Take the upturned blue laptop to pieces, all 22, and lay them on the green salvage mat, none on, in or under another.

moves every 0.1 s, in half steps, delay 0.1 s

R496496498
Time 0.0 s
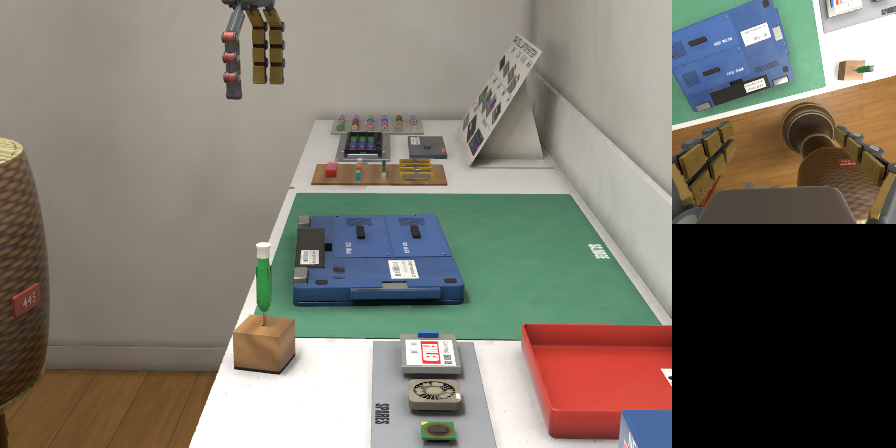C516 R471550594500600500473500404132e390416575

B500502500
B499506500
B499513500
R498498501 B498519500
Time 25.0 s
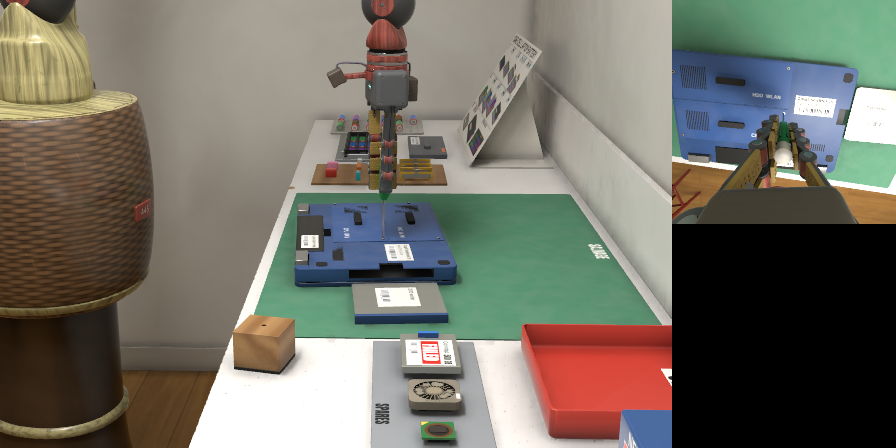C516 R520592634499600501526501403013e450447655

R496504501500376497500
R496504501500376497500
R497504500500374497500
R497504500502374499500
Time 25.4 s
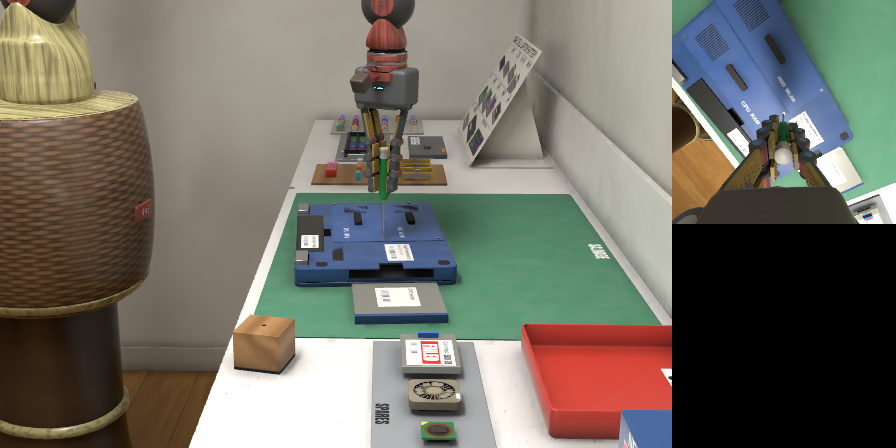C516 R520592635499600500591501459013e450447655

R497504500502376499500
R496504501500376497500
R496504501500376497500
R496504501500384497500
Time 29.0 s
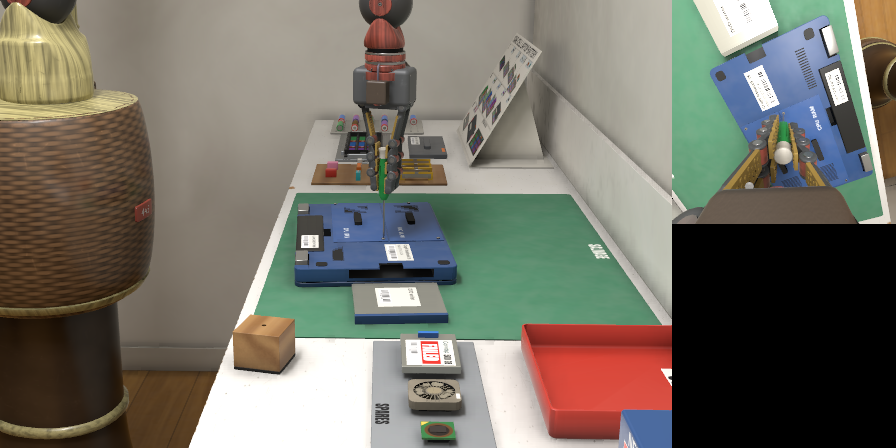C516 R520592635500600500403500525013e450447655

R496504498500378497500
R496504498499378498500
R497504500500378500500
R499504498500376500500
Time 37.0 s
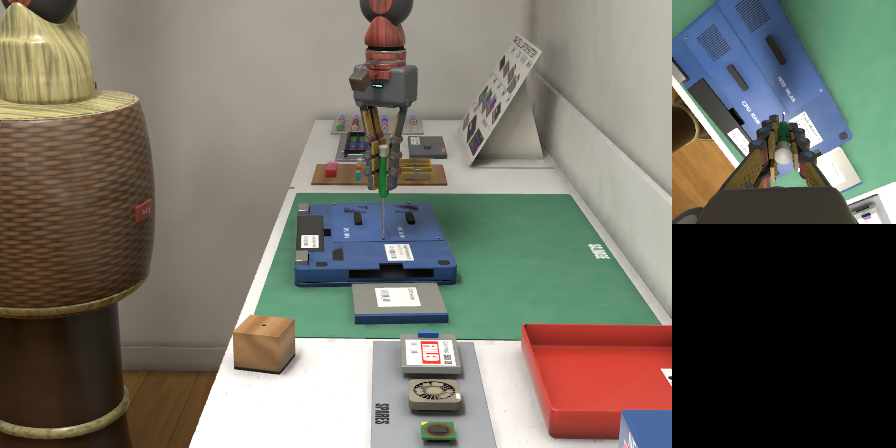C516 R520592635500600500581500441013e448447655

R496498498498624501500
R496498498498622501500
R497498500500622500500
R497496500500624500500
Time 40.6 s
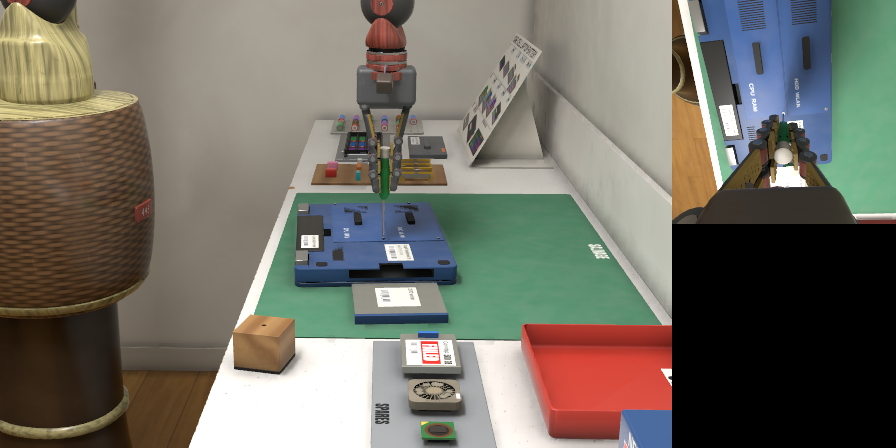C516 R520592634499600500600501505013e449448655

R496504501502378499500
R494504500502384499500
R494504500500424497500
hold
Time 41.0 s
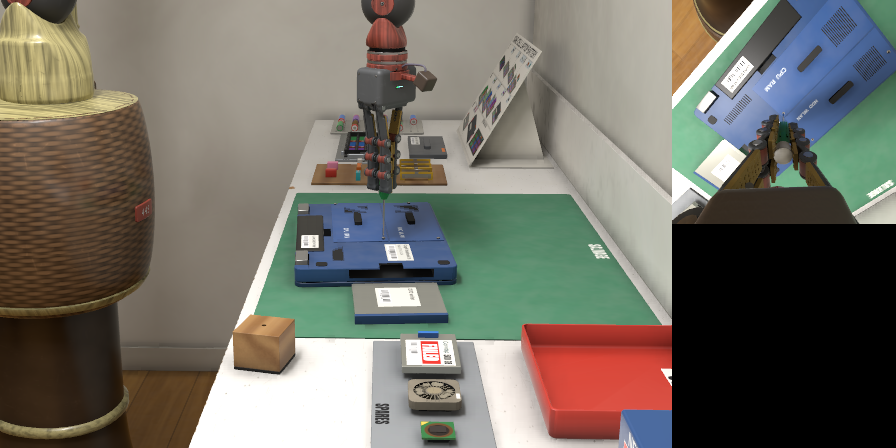C516 R520592635499600500562500578013e449448655

R496504501500494500500
hold
R496504498500498500500
R494504500
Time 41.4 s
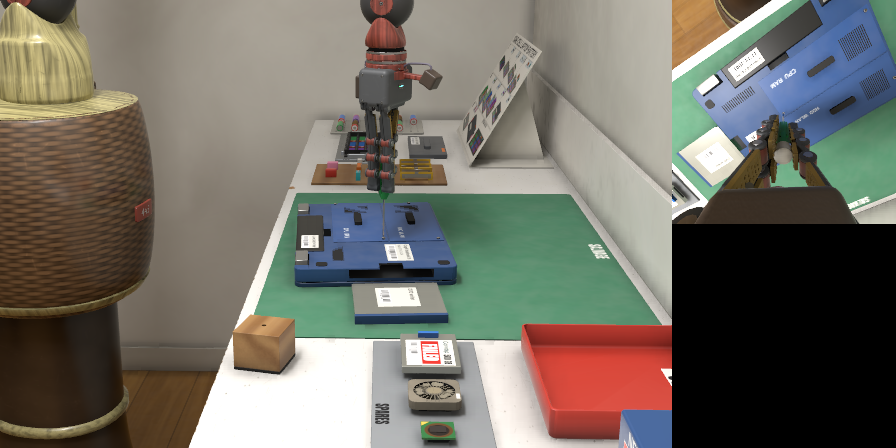C516 R520592635499600500552500586013e449448656

R494502500
R494490500
R497478500500508500500
R502474499500542500500
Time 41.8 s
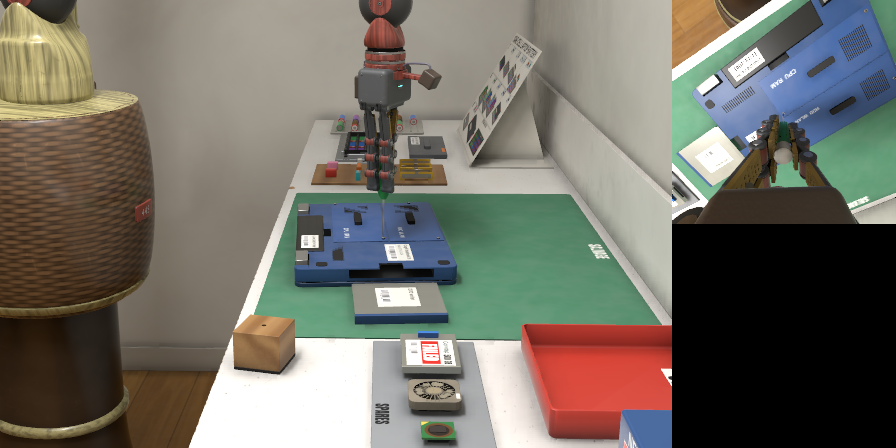C516 R520592635500600500551500586013e448447656

R504480499500578500500
R507488499500600500500
R513490499500610500500
R514492498500616500500
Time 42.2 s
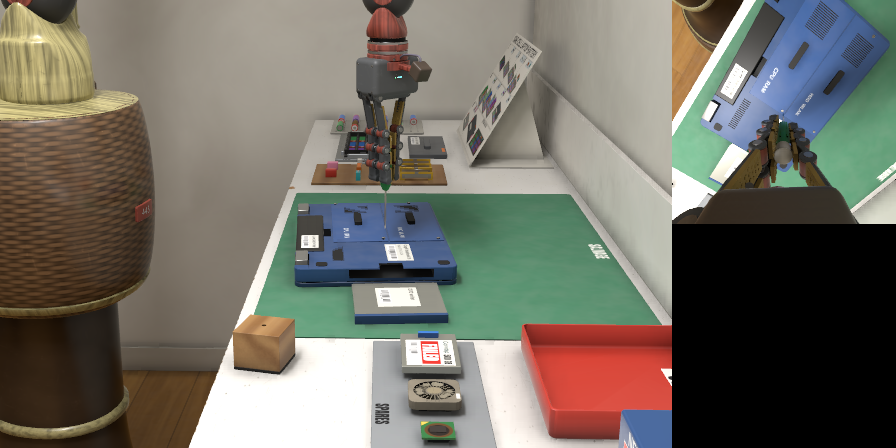C516 R521588635500600500585500552013e447446656

R516492500500618500500
R516492500500620500500
R514494498500620500500
R513496499500622500500
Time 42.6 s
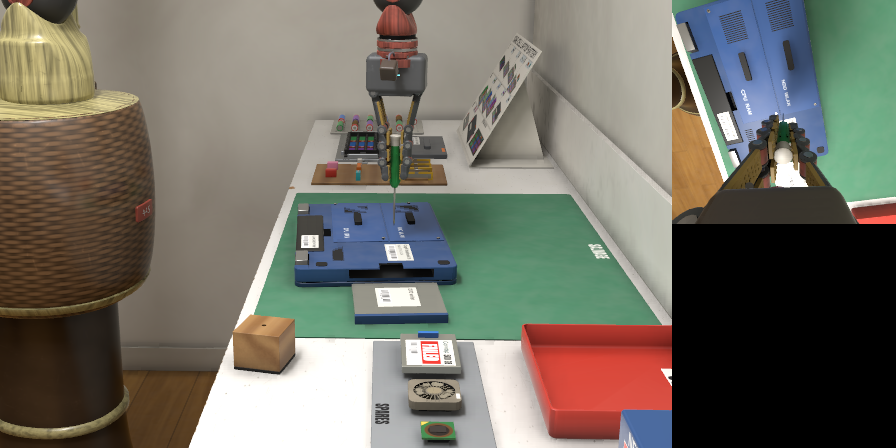C516 R525587635500600500596500471013e449447656

R514496498500622500500
R516494500500620500500
R514494498500620500500
R514496498500620500500
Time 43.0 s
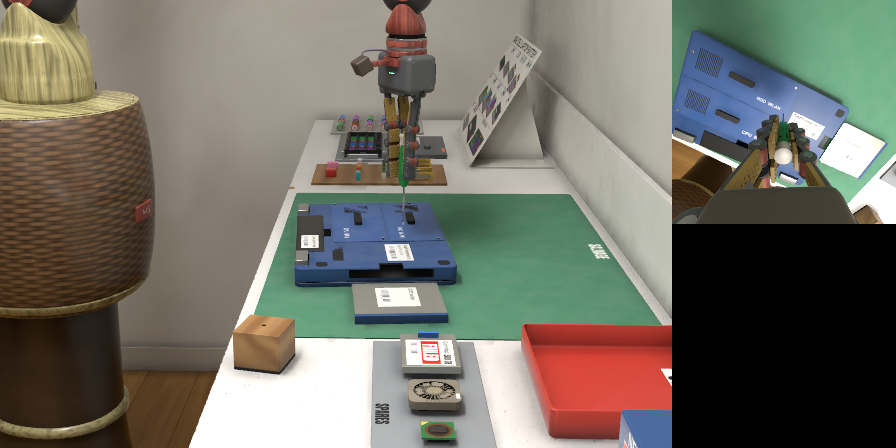C516 R528587635500600500539500408013e451448656

R514496498500620500500
R516496500500620500500
R516496500499622498500
R514498498500622500500
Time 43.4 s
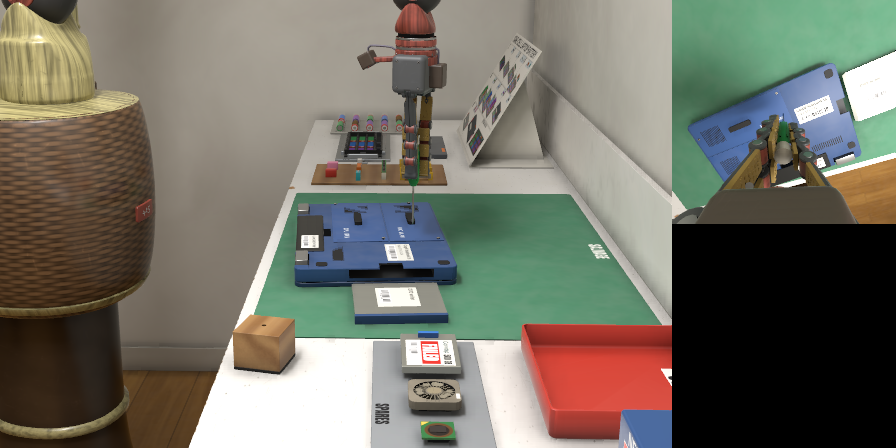C516 R532587635500600500455500411013e453450656

R514498498500620500500
R514496498500620500500
R516496497499620498500
R514498498499622498500
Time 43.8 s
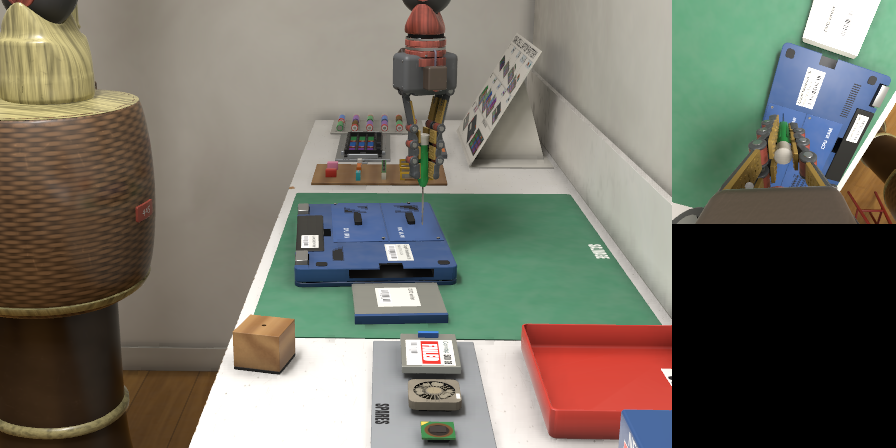C516 R536587635500600500403500477013e455452656

R513500499500620500500
R513498499500616500500
R511500498500608500500
R509502498499592498500
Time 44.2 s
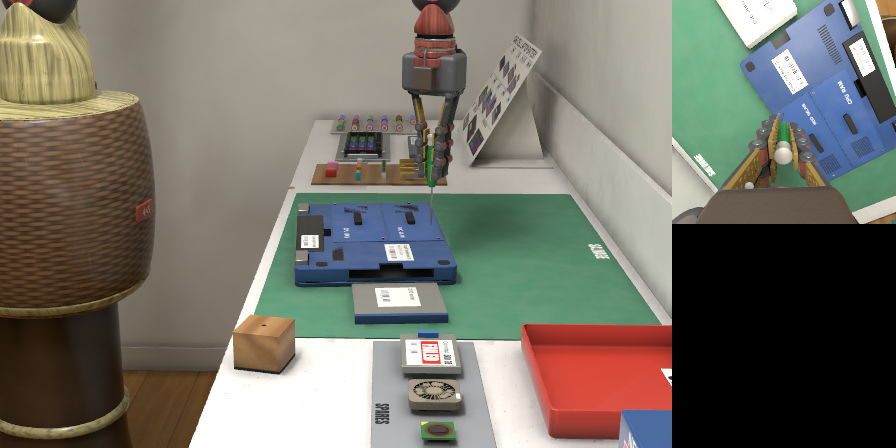C516 R539587635500600500419500559013e457454656

R507500499499572498500
R503498500499542498500
R499496498500516500500
hold
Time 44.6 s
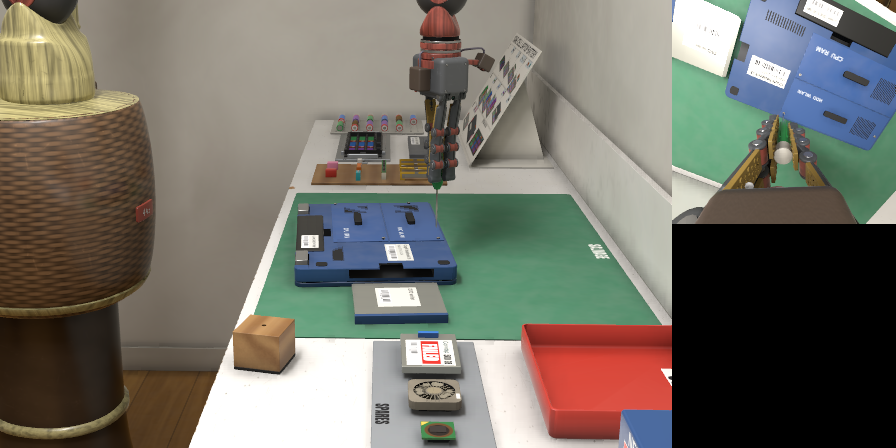C516 R541588635500600499460501591013e458455656

hold
R497498500
hold
hold
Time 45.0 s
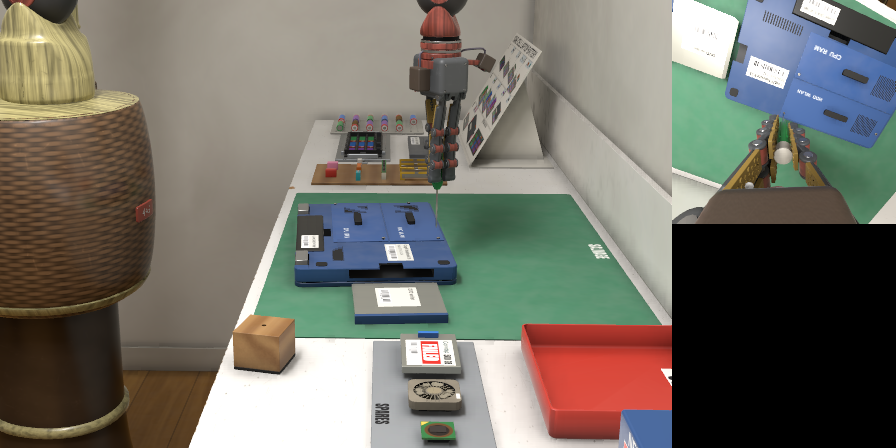C516 R541588635500600499461500592013e458455656

hold
R498506501
R503516503
R501520502
R500514500502500499500
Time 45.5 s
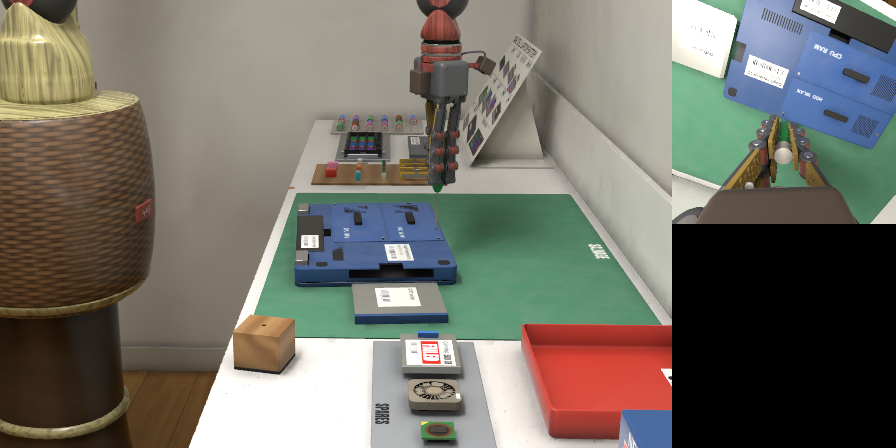C516 R542590635500600499461500592013e459457656

R499512498
R496514498
R496514498
hold
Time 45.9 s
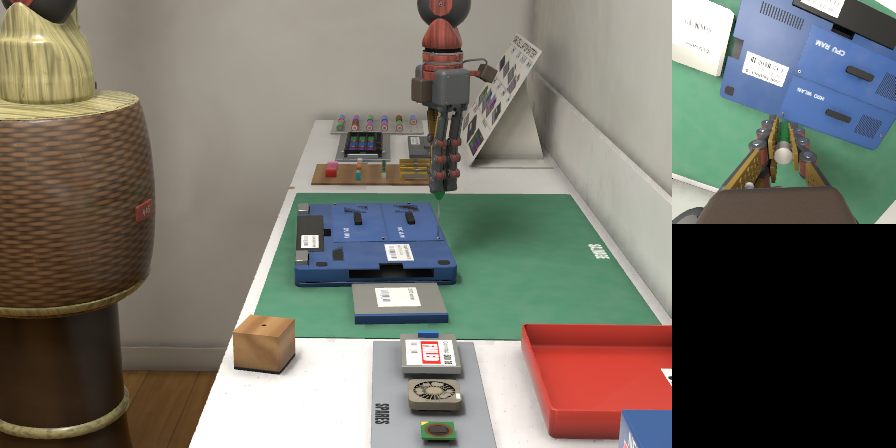C516 R542593635500600500461500592013e461459656

hold
R496522498500452500500
R496528498499402498500
R493530498500378497500
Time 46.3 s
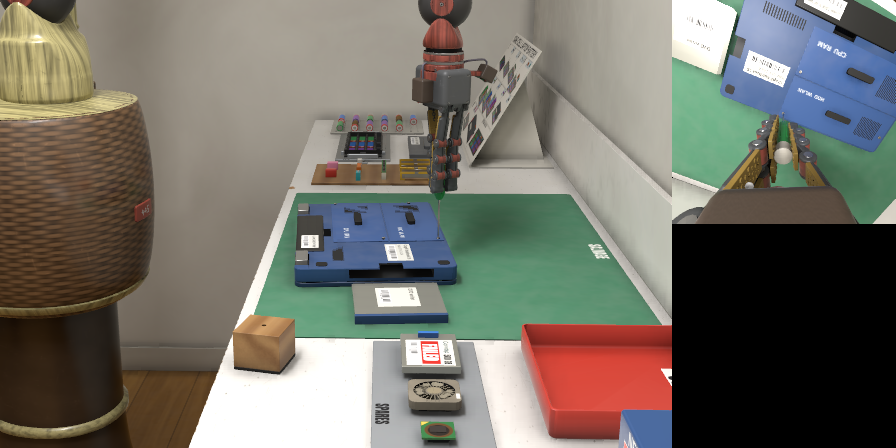C516 R542593635499600500450499587013e461459655

R493530498500376497500
R495530497500374497500
R495530497500374497500
R495530497500374497500
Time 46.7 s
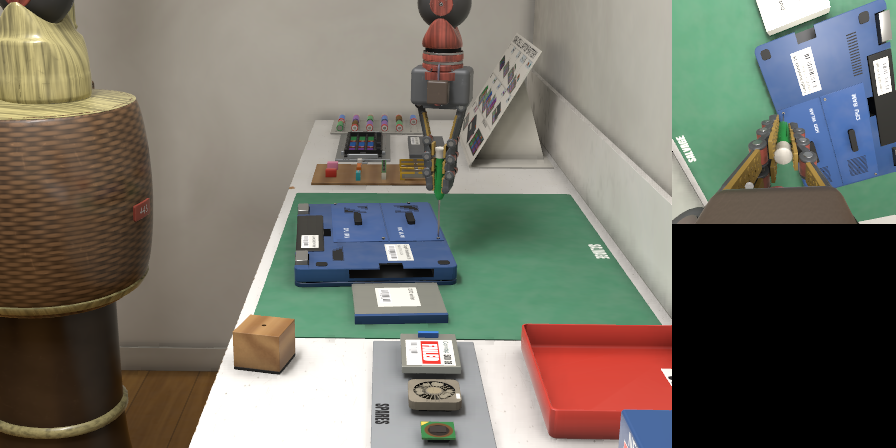C516 R542593635499600500401499517013e462460655

R496530498500376497500
R496530498500376497500
R494530500500376497500
R494522500500374494500
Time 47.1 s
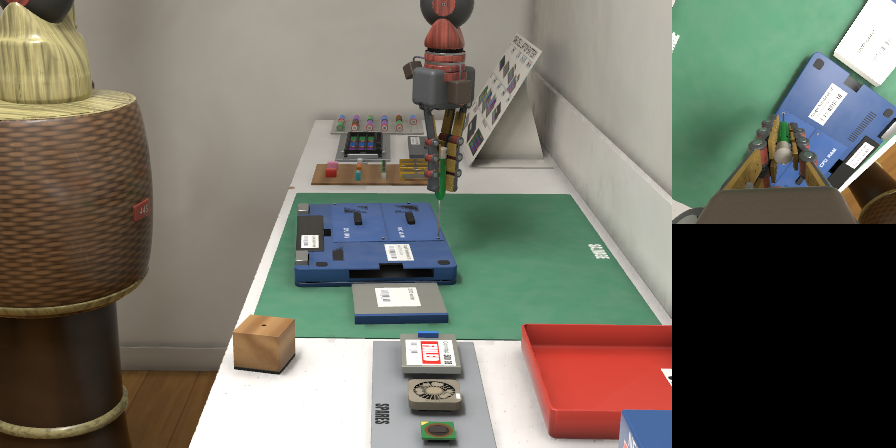C516 R542593634498600501425499434013e462461655

R494516500500374494500
R494510500500376497500
R497506500500376497500
R496506501500376497500
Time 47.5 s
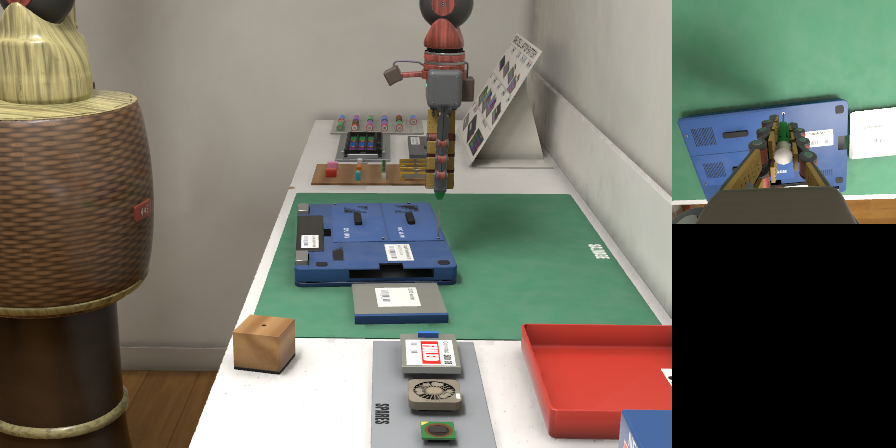C516 R542593634499600500504500400013e462460655

R496506501500374497500
R496506501500374497500
R496506501502376499500
R496506501502376499500
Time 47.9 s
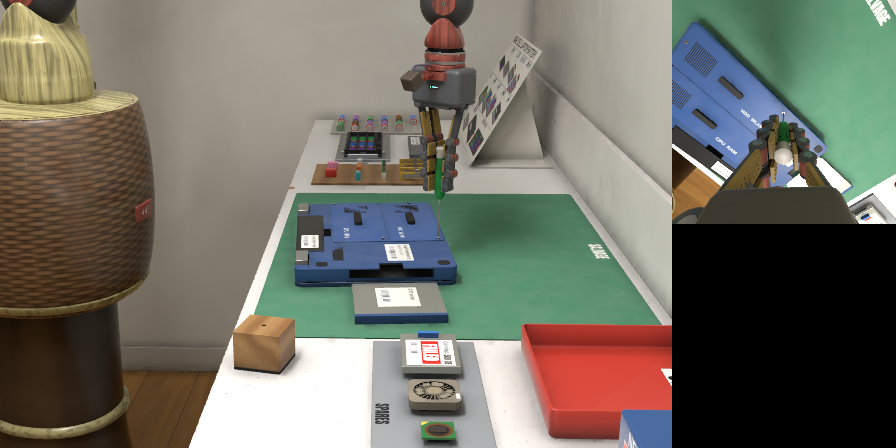C516 R543592634499600500580500440013e461459655

R496506501502374499500
R496506501502374499500
R494506500502376499500
R494506500502376499500
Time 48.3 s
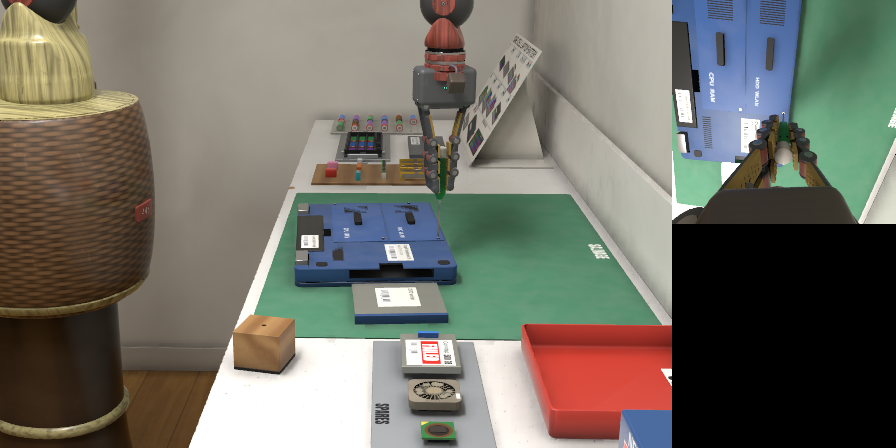C516 R543592635499600500597501525013e461459655

R494504500500384497500
R494500500499424498500
R494494500499478498500
R496492498500542500500
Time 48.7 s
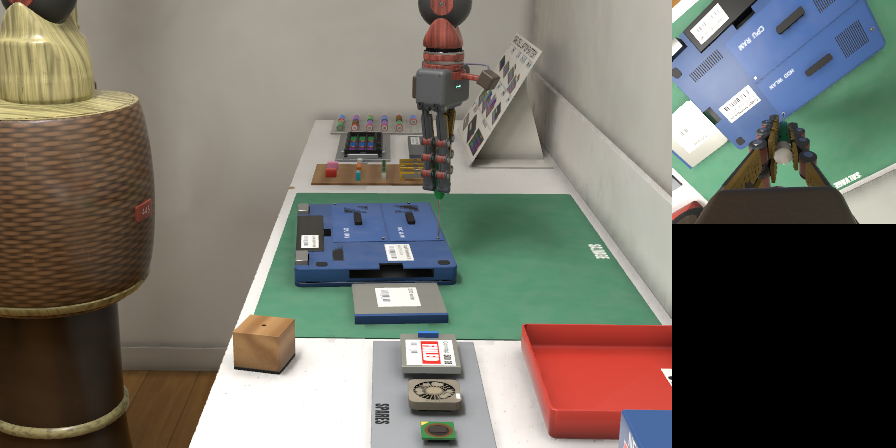C516 R542592635500600500554500584013e461459656

R496492498500592500500
R496494498500618500500
R496496498500622500500
R499496498500622500500
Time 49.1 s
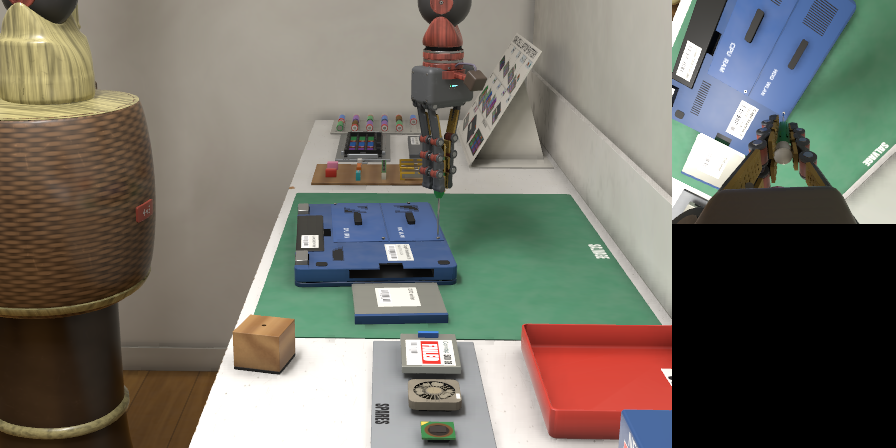C516 R542592635500600500589500546013e460458656

R499496498500622500500
R497496497500624500500
R496496498500624500500
R496496498500624500500
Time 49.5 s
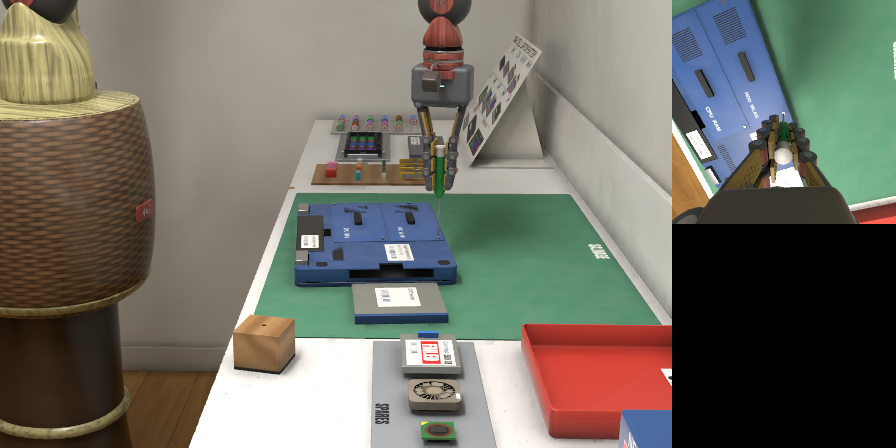C516 R542592635500600500592500460013e460458656

R496496498500622500500
R496496498500622500500
R496496498500624500500
R496498498500624500500
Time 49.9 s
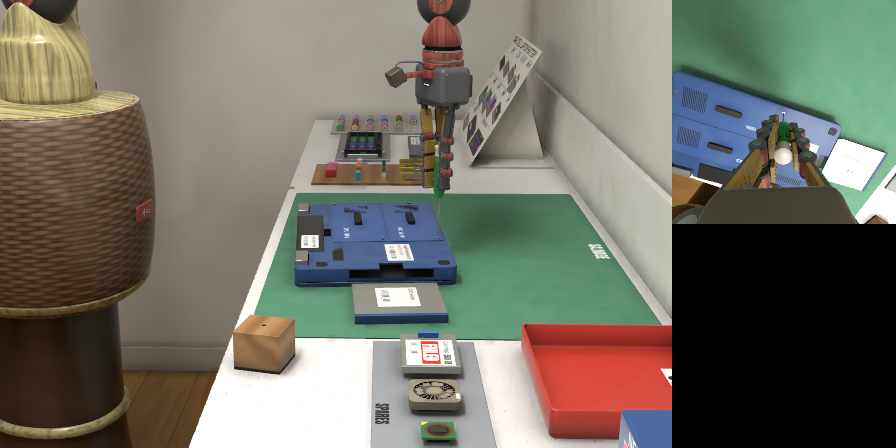C516 R542592635500600500527500404013e460458656

R496498498500622500500
R497496500500622500500
R497496500500624500500
R497496500500624500500
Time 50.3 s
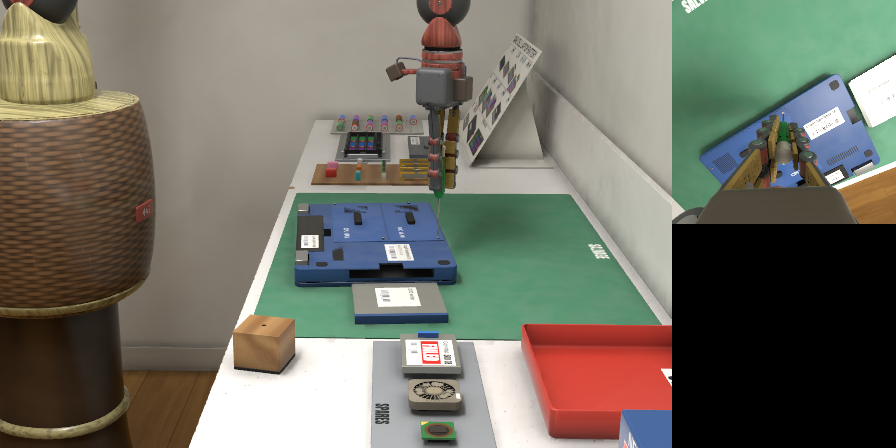C516 R542592634500600500442500418013e460458656

R497496500500624500500
R497498500500622500500
R497500500500620500500
R497504500500608500500
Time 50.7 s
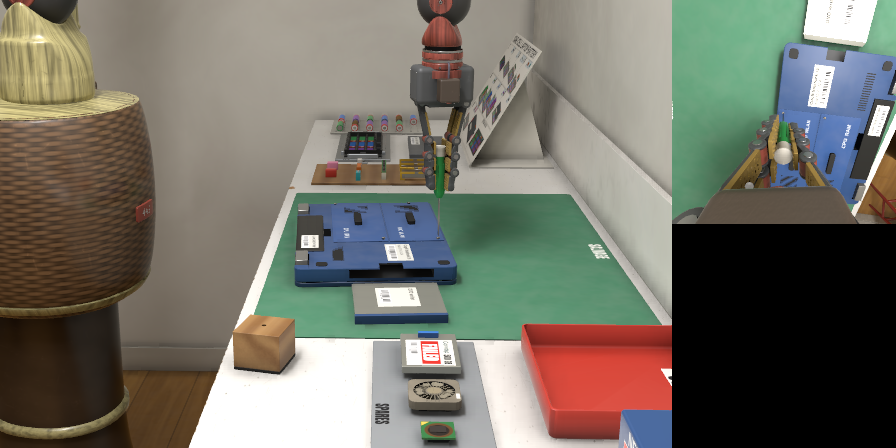C516 R542592635500600500400500494013e460458656

R497506500499588498500
R497504500499552498500
hold
hold
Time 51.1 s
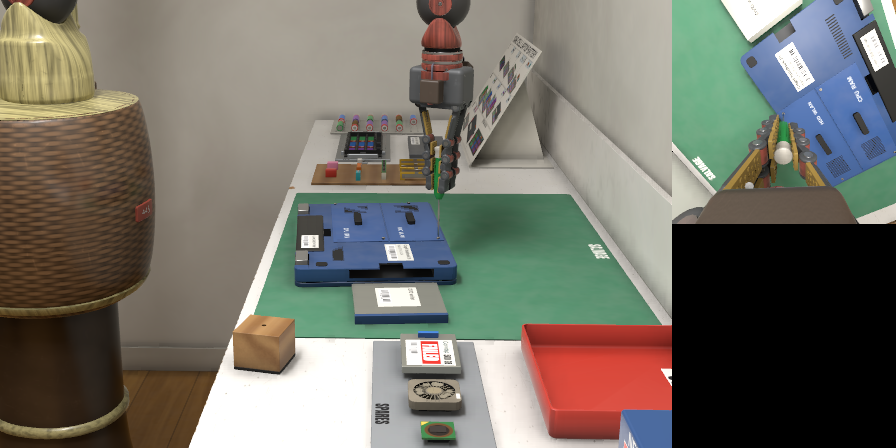C516 R542592635500600500415500553013e460458656

hold
R496504498502452499500
R496504498502404499500
R496504498502380499500
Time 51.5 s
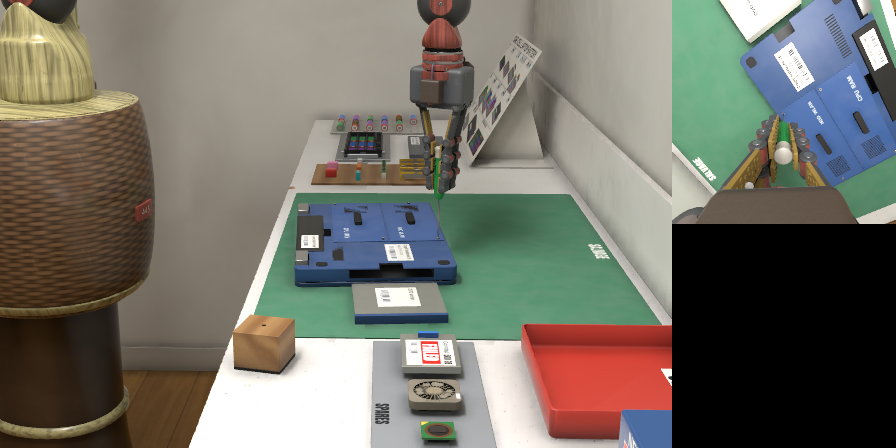C516 R542592635500600500410500544013e460459655

R496504498500378500500
R496504498500378500500
R496504498502378499500
R496504498502376499500
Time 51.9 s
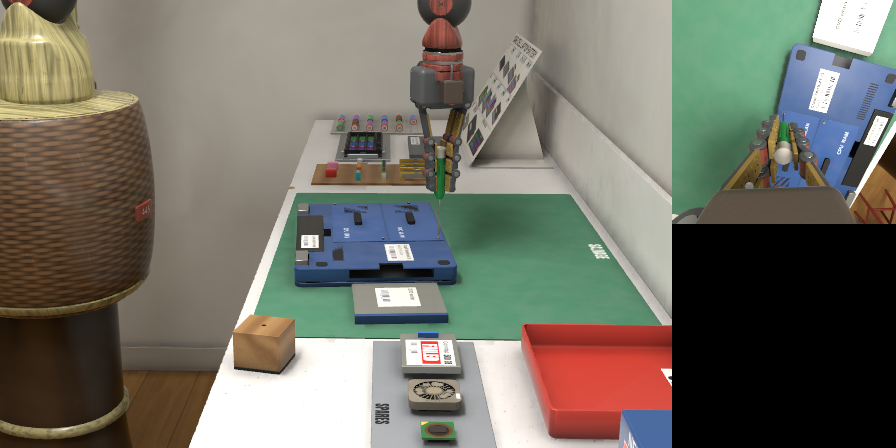C516 R542592635500600500407500462013e460459655

R496504498502376499500
R497504500500378500500
R497504500500378500500
R497504500500378500500
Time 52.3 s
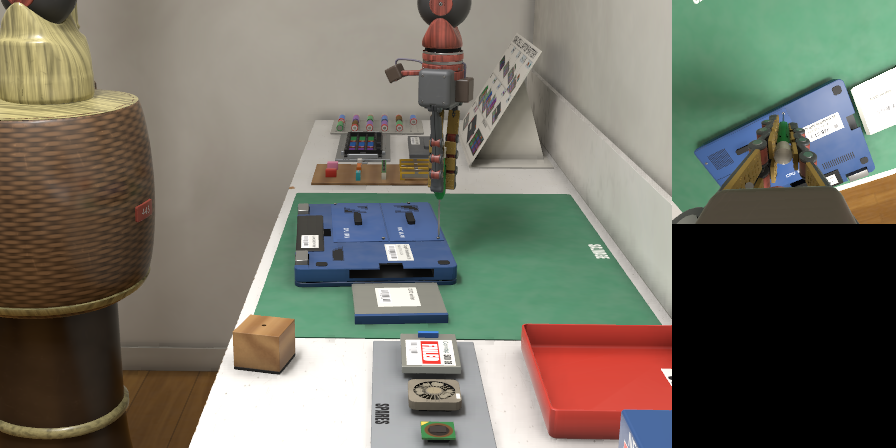C516 R542592634500600500469500405013e460459655

R497504500502378499500
R497504500502378499500
R497504500502378499500
R496504501502378499500
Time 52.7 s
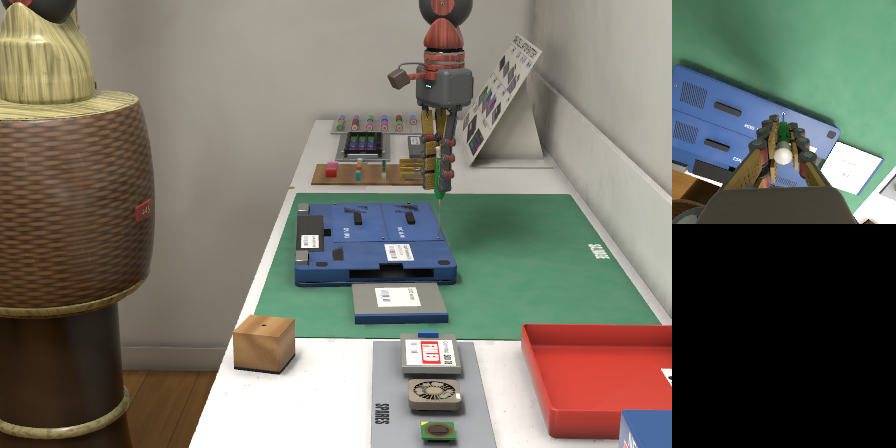C516 R542592634500600500552500415013e461459655

R496504501500376500500
R496504501499376498500
R496504501502378499500
R494504500502378499500
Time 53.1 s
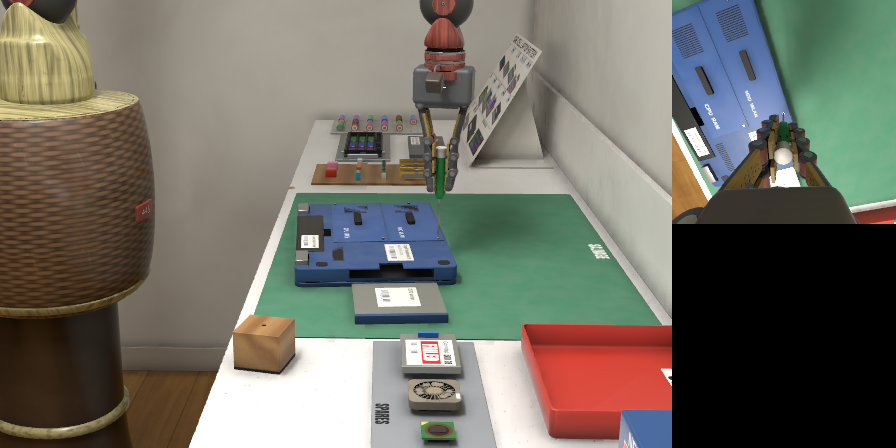C516 R543592635500600500599500484013e461459656

R496504501502378499500
R496504501500378500500
R496504501500386500500
R494498500502424499500
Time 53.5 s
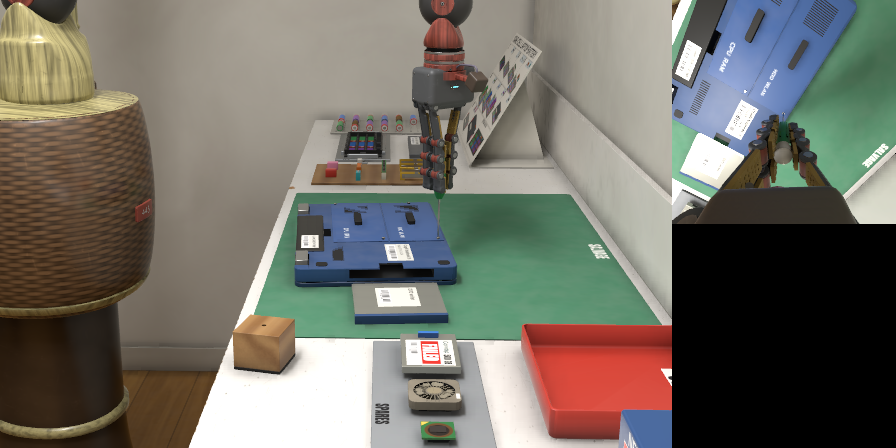C516 R543592635499600500576500565013e461459656

R494494500500476497500
R496492498499542498500
R496492498500594500500
R499494498500618500500
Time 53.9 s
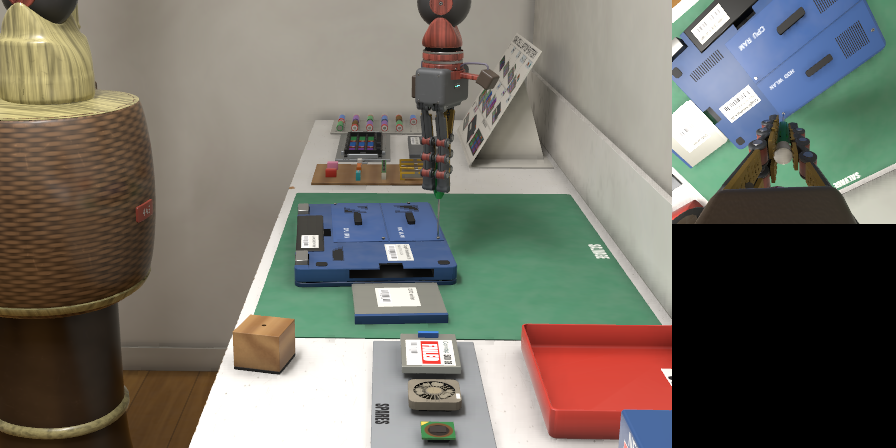C516 R542592635500600500563500578013e460458656

R497496497500622500500
R497496497500622500500
R497496497500622500500
R497496497500624500500
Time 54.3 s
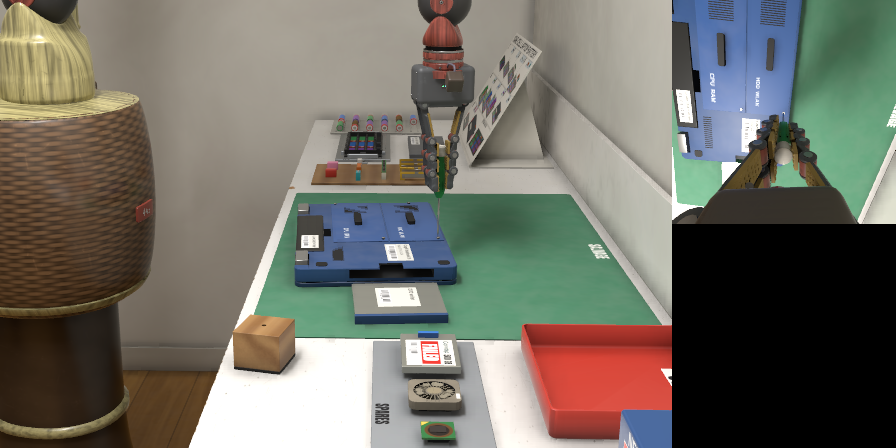C516 R542592635500600500600500503013e460458656

R496496498500624500500
R496496498500624500500
R496496498500622500500
R496496498500622500500
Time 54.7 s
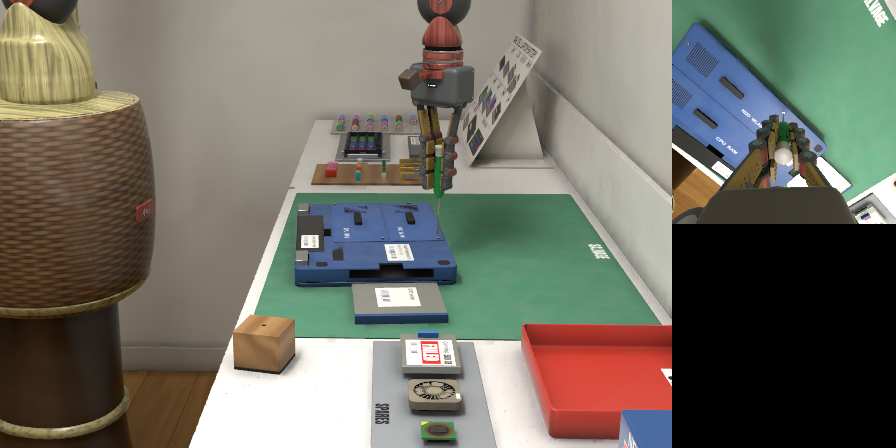C516 R542592635500600500565500424013e460458656

R496496498500624500500
R497496500500624500500
R497496500500622500500
R497496500500622500500
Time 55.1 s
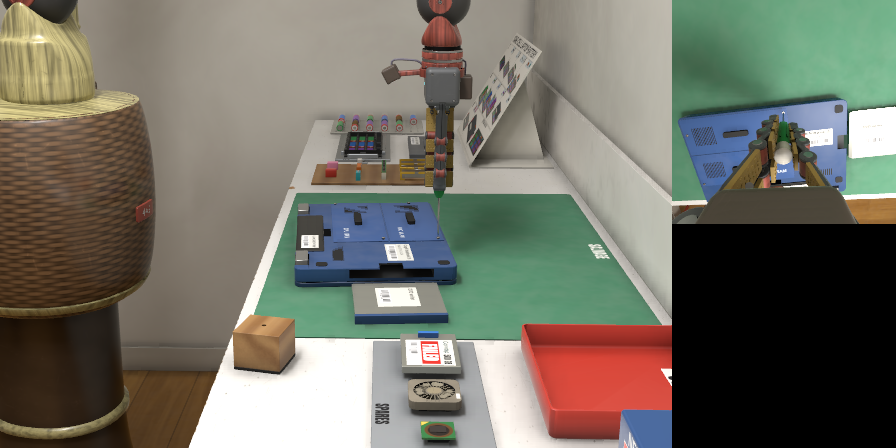C516 R542592634500600500482500402013e460458656

R496496498500624500500
R497496500500624500500
R496496501500624500500
R496498501500622500500
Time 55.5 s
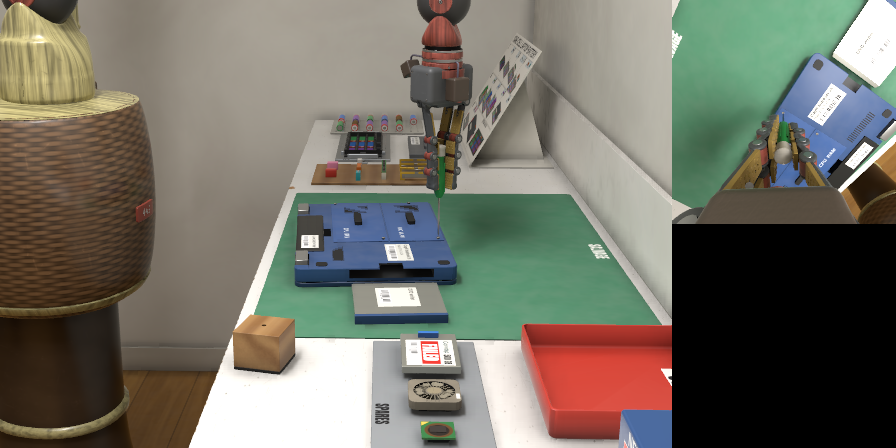C516 R542592635500600500412500452013e460458656

R497500500500620500500
R499504498500608500500
R499506498499588498500
R497504500499550498500
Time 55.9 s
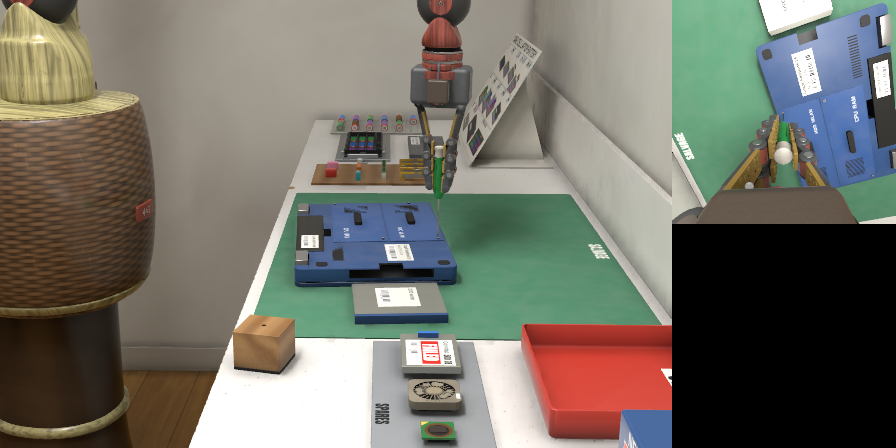C516 R542592635500600500406500534013e460458656

R497504500500518500500
Re514506498
hold
hold
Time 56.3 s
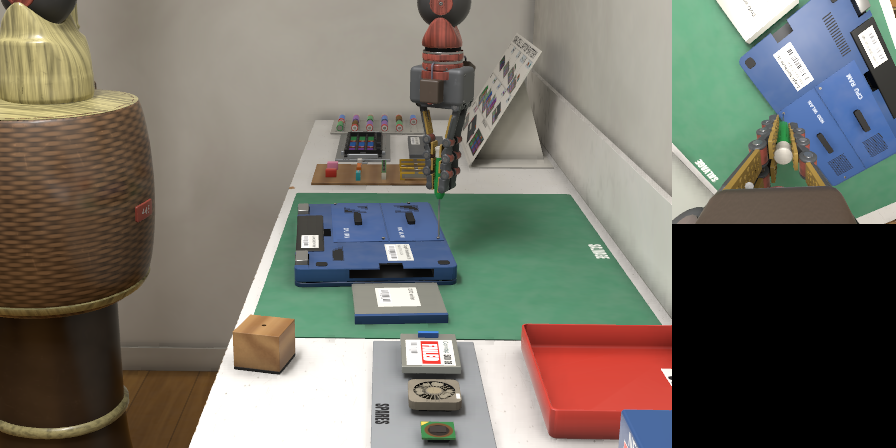C516 R542592635500600500416500554013e461459656

R494504500500452497500
R494504500502404499500
R494504500502380499500
R494504500500378500500
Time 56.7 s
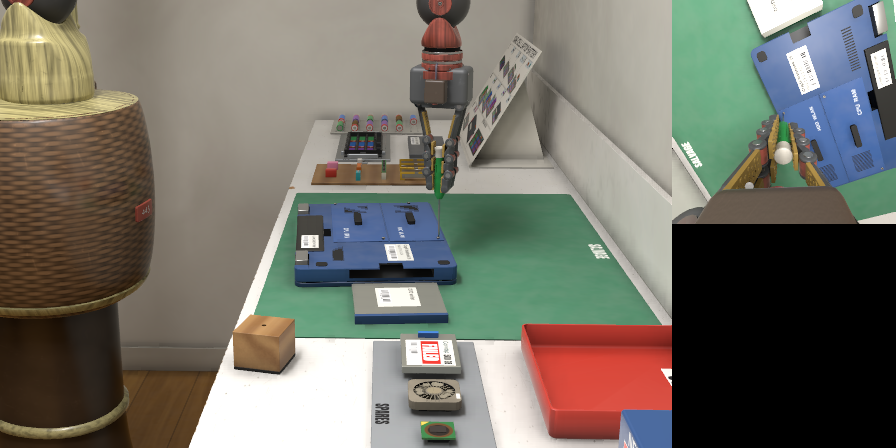C516 R542592635500600500403500525013e461458656

R494504500502378499500
R496504498500378500500
R496504498501378502500
R496504498500378500500
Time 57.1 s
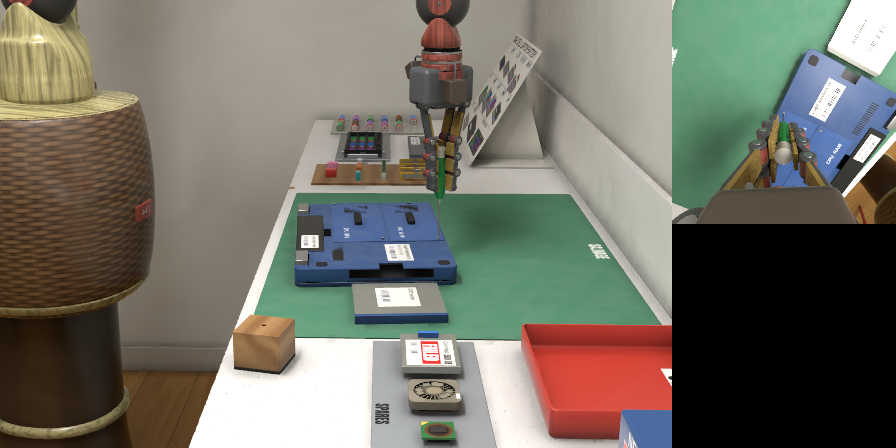C516 R542592635500600500418500443013e460458655

R496504498502378499500
R496504498502376499500
R497504500500376500500
R497504500500378500500
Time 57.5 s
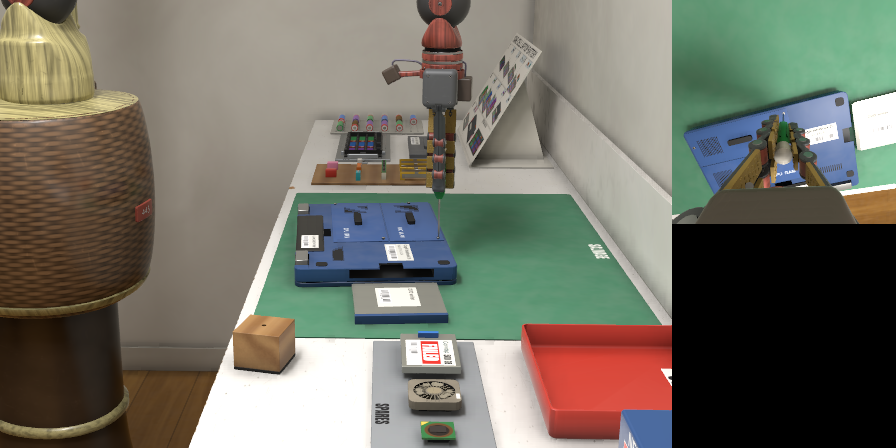C516 R542592634500600500490500400013e461458655

R497504500500378500500
R497504500500378500500
R497504500502378499500
R496504501502378499500
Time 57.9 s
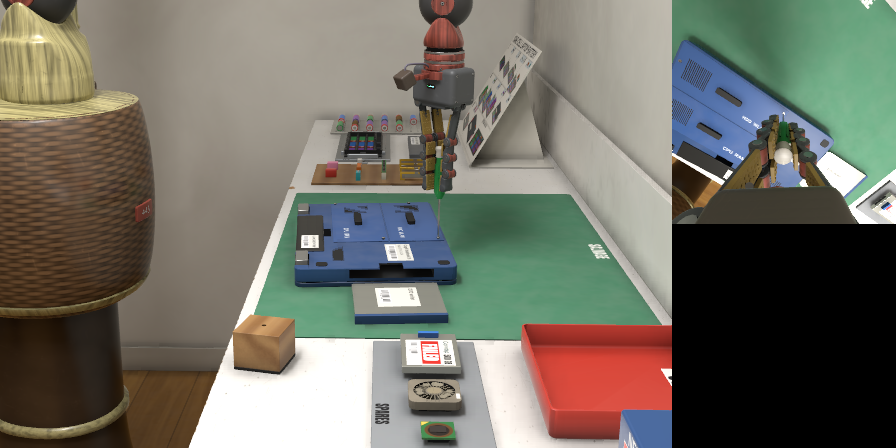C516 R542592635499600500569500428013e461459655

R496504501502378499500
R496504501499376498500
R496504501502376499500
R496504501502378499500
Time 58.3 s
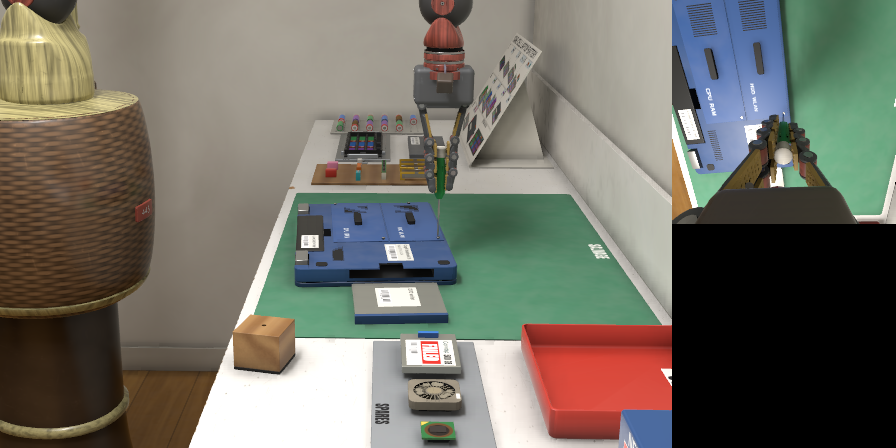C516 R542592635500600500600500506013e461459655

R496504501502378499500
R496504501500386500500
R496498501500426500500
R496494501502476499500
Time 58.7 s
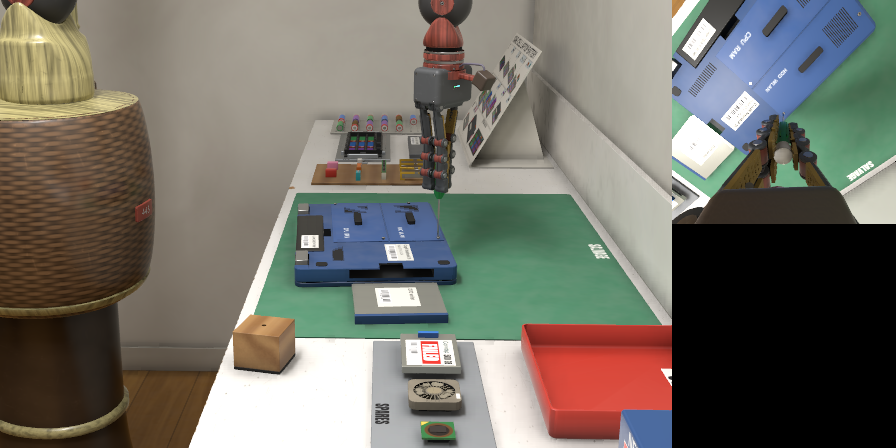C516 R542592635500600500562501578013e461459656

R496492498502542499500
R496492498500592500500
R496494498500616500500
R497496497500622500500
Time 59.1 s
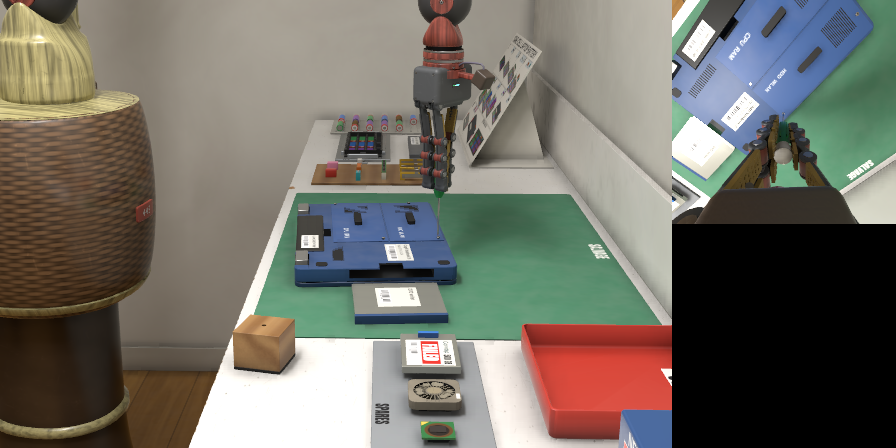C516 R542592635500600500577500564013e460458656

R497496497498624501500
R497496497498624501500
R497496497500622500500
R496496498500622500500
